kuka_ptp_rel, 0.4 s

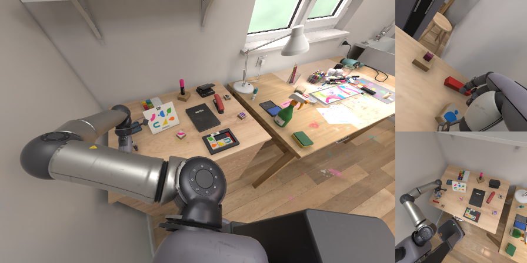R joints 106 -4 -60 94 -107 98 -1, 379 -325 866, -1 0 -100, -17 99 0, 38, tips 13 4 104, 13 74 105, 6 36 62, -8 34 55. Torso joints 742. Base. Head -83 52. Camera 60 -77 1409, 7 -61 -79, -99 -12 0

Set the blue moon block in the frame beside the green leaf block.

PTP_REL {A1 0.02, A2 0.25, A3 2.04, A4 -0.99, A5 3.01, A6 -2.00, A7 5.39}
GRIP(38.2)
